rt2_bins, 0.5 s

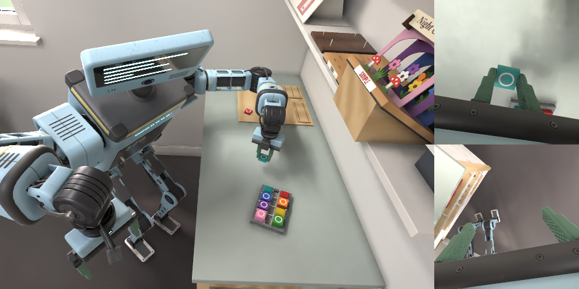R 466 -372 271, 0 0 -100, 0 -100 0, 110. L 494 274 75, 1 0 -100, 97 24 1, 33. Base. Camera 782 -451 856, -42 58 -70, 78 63 5

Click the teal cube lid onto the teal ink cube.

0 128 128 128 128 128 128 0 187 63 123 128 128 141 200 128 128 128
